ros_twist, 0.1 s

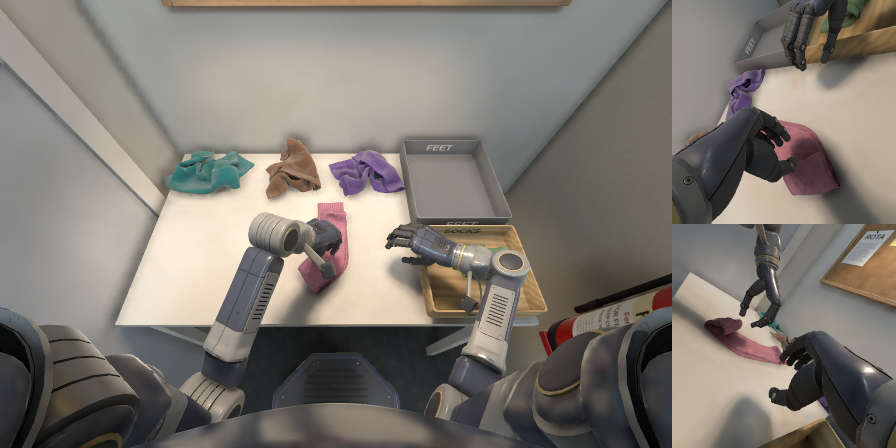R 406 -159 883, 29 50 -82, 42 70 57, 45, tips 15 16 124, 21 77 125, 4 77 125, -12 77 121, -28 79 109. L 397 26 886, -5 4 -100, -74 67 7, 26, tips 15 -26 124, 21 -68 126, 4 -67 125, -13 -68 122, -28 -70 109. Base. Head 0 58. Camera 101 -1 1508, 53 0 -85, 0 -100 0

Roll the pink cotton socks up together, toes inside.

right_twist: {linear: {x: 0.000, y: 0.000, z: 0.000}, angular: {x: 0.00, y: 0.00, z: 0.00}}
right_gripper: {position: 0.045}
right_thumb: {thumb_x: 0.000, thumb_y: 0.000, thumb_z: 0.000}
right_index: {index_x: 0.000, index_y: 0.000, index_z: 0.000}
right_middle: {middle_x: 0.000, middle_y: 0.000, middle_z: 0.000}
right_ring: {ring_x: 0.000, ring_y: 0.000, ring_z: 0.000}
right_little: {little_x: 0.000, little_y: 0.000, little_z: 0.000}
left_twist: {linear: {x: -0.057, y: 0.043, z: 0.012}, angular: {x: -0.38, y: -0.28, z: 0.01}}
left_gripper: {position: 0.026}
left_thumb: {thumb_x: 0.000, thumb_y: 0.000, thumb_z: 0.000}
left_index: {index_x: 0.000, index_y: 0.000, index_z: 0.000}
left_middle: {middle_x: 0.000, middle_y: 0.000, middle_z: 0.000}
left_ring: {ring_x: 0.000, ring_y: 0.000, ring_z: 0.000}
left_little: {little_x: 0.000, little_y: 0.000, little_z: 0.000}
cmd_vel: {linear: {x: 0.000, y: 0.000}, angular: {z: 0.00}}
head: {pan: 0.00, tilt: 0.00}
